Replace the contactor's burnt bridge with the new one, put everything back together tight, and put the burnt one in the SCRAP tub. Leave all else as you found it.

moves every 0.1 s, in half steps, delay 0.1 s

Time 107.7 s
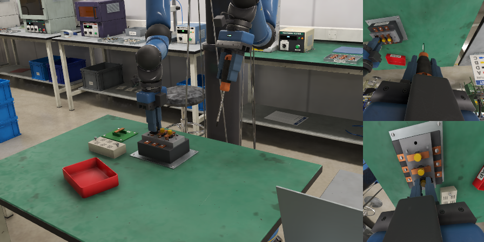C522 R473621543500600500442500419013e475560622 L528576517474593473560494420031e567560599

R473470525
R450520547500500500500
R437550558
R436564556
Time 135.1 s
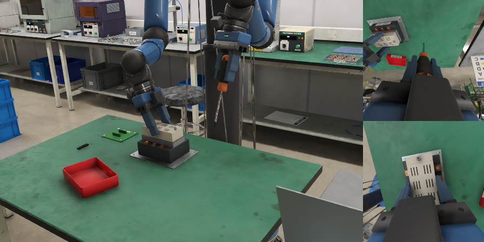C522 R479621538533591477442500419061e471564631 L523577519477594476561495421031e564559598

R493442504497500499515 L417508526516498485500
R465440523493500500500 L412508529518498483500
R436450544489500498500 L413506531518498483500
R420464557485500495500 L415504532517498486500
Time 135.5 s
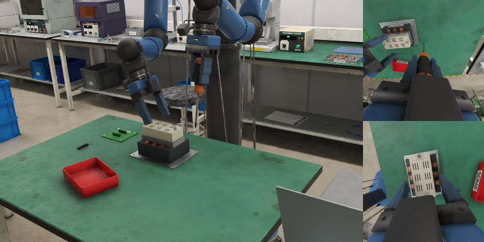C522 R474611541533590473442497419076e471565634 L507579524488598487562497421031e554554595

R414476561483498497500 L422504527516500487500
R414480561484498498500 L439504521511500491500
R419482555484500498500 L457502514507498493500
R436486544487500499500 L478502507
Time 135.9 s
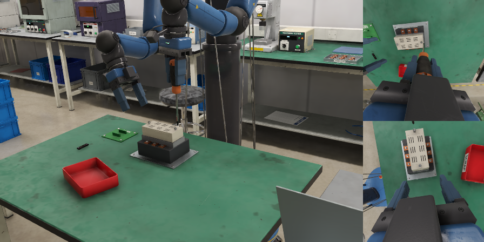C522 R453604556536585461442488419076e468569648 L490580530498600498562500422031e540544590

R454490532492500498500
R478494517
hold
hold
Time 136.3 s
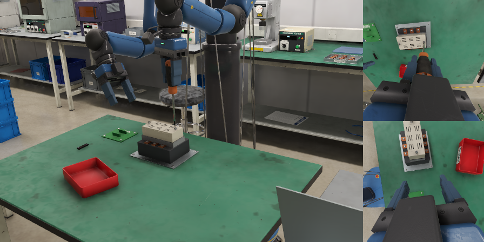C522 R447603560537583458442485420076e467570651 L490580530498600498562500422031e540544590

hold
L501508502
L501518502502508499500
L501514502501546497500
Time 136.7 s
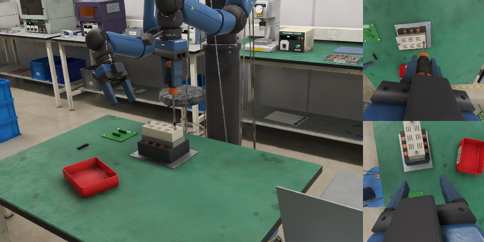C522 R447603560537583458442485420076e467570651 L490582530498600498562500421031e540544590

L499504503500588500500
L501504502500606500500
L501504502500610500500
L500504500500610500500
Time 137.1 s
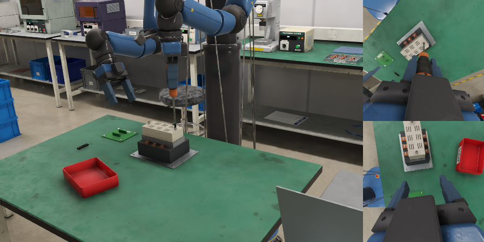C522 R447603560537583458442485420076e467570651 L490582530498600499502499400032e540544590

L500504500502612499500
L500504500503612501500
L501504502501610502500
L501504502501610502500
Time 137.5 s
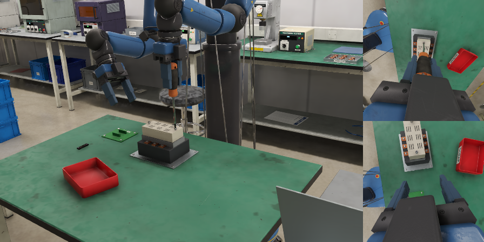C522 R447603560537583458442485420076e467570651 L490582530499600502427500431031e540543589

L501504502500612500500
L501504502500612500500
L500504500503610501500
L500504500503610501500
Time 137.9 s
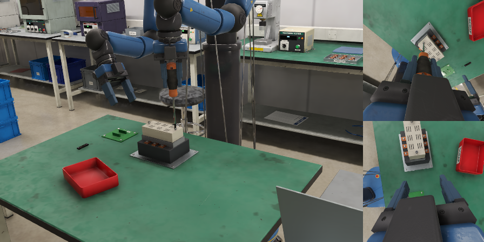C522 R447603560537583458442485420076e467570651 L490582530500600502400500508031e539543589

L501504502501610502500
L501504502500610500500
L500504500500612500500
L500504500502612499500
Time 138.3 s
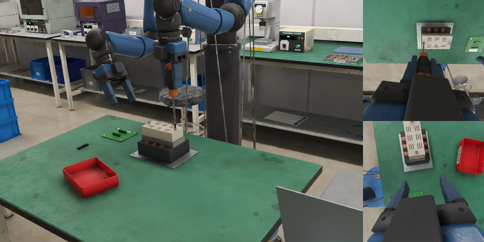C522 R447603560537583458442485420076e467570651 L490582530502600501448500585031e539543589

L500504500502610499500
L500504500500610500500
L500502500501610502500
L500502500501610502500
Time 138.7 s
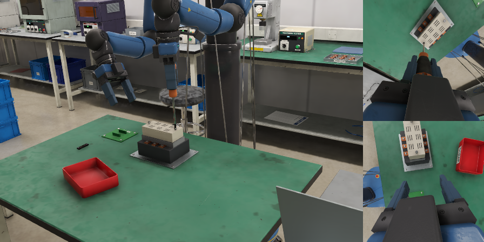C522 R447603560537583458442485420076e467570651 L490583530502600500518500598031e539543590

L501502502500612500500
L501502502500612500500
L498502501502610499500
L498502501502610499500
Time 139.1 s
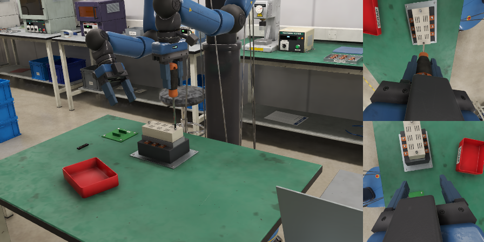C522 R447603560537583458442485420076e467570651 L490583530501600498590500543031e539544590

L501502502500610500500
L501502502501610502500
L500500500500600500500
L500494500500548500500
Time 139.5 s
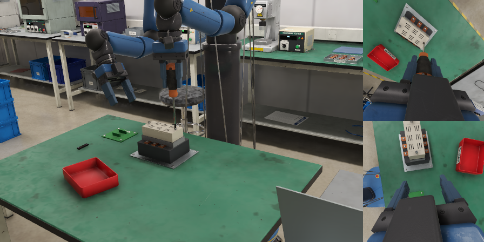C522 R447603560537583458442485420076e467570651 L490583530499600498594500465031e540544591

L500488500500488500500
L500488500502436499500
L501494502502404499500
L501498502499392498500
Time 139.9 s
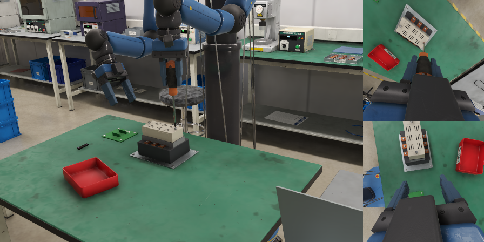C522 R447603560537583458442485420076e467570651 L490581530501600499600500503031e539544590

L501498502499390498500
L500498500500390500500
L500498500500390500500
L500498500500390500500
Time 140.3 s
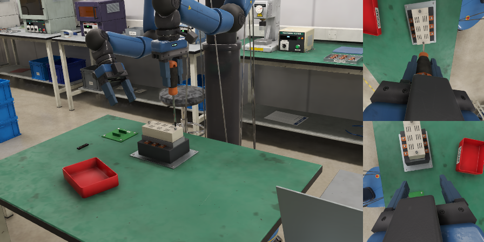C522 R447603560537583458442485420076e467570651 L490581530502600499573499568031e539543590

L501498502500390500500
L501498502499390498500
L501498502499390498500
L499500503500390500500
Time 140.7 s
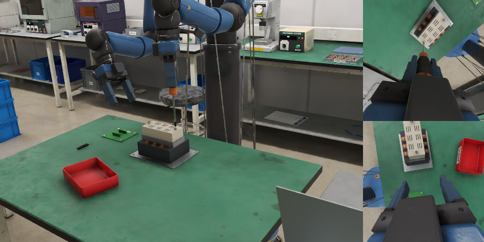C522 R447603560537583458442485420076e467570651 L490581530503600501488500599031e538542589

L500500500500390500500
L500500500500390500500
L500498500500390500500
L501498502500390500500
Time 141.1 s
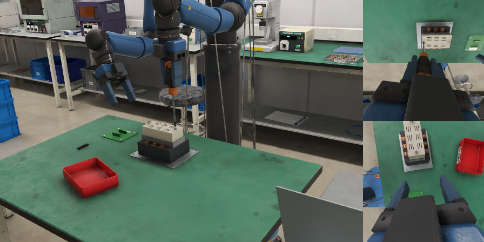C522 R447603560537583458442485420076e467570651 L490581530501600502418500558031e539542589

L501498502500398500500
L501500502500436500500
hold
L500498500500496500500
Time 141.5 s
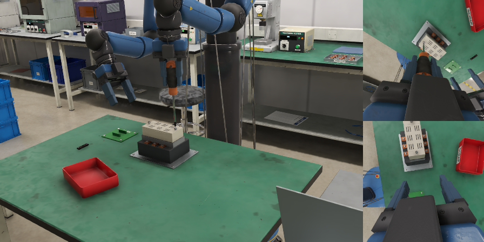C522 R447603560537583458442485420076e467570651 L490581530500600503401500512031e539542589

hold
hold
L498500501500454500500
L497500499499408498500
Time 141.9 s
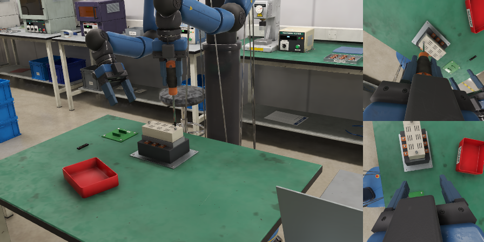C522 R447603560537583458442485420076e467570651 L490581530500600503400500507031e539542589

L499498498499392498500
L500498500498390501500
L500500500498390501500
L500500500500398500500
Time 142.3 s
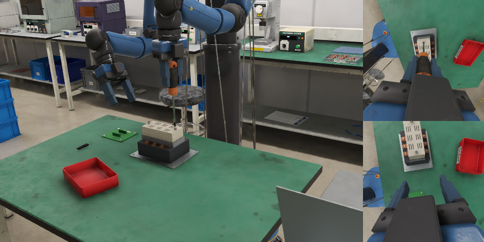C522 R447603560537583458442485420076e467570651 L489581530498600501434500425031e539543589

L500506500500436500500
L500512500500486500500
L501510502500542500500
L500502500500588500500
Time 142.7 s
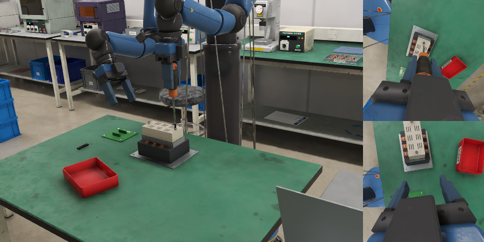C522 R447603560537583458442485420076e467570651 L489583530498600501445500416032e540543590

L500502500500608500500
L500502500500610500500
L500502500500610500500
L500502500500610500500
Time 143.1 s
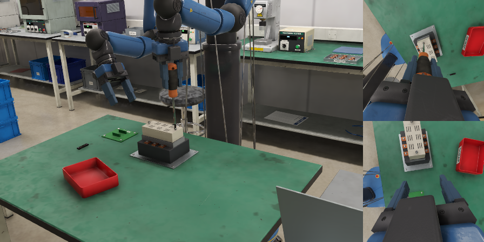C522 R447603560537583458442485420076e467570651 L489583530500600502404500473031e539543589

L500502500500610500500
L502502499500610500500
L502502499501610502500
L500502500500610500500
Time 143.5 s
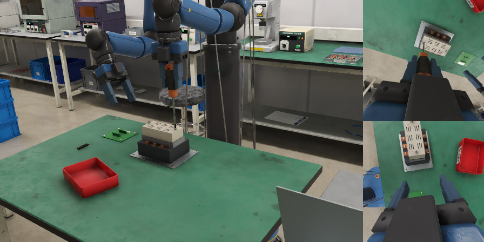C522 R447603560537583458442485420076e467570651 L490583530501600502421500562031e539542589

L500502500498610501500
L500502500498610501500
L500502500500610500500
L499502498500612500500
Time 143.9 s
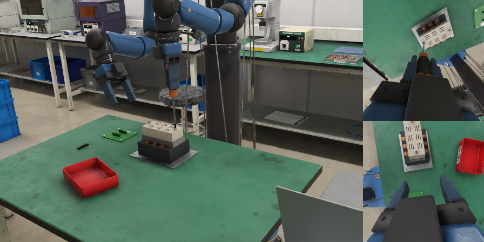C522 R447603560537583458442485420076e467570651 L490583530502600500493500600031e539543590

L499502498500612500500
L500502500500610500500
R500500500 L500502500500610500500
L500502500500610500500
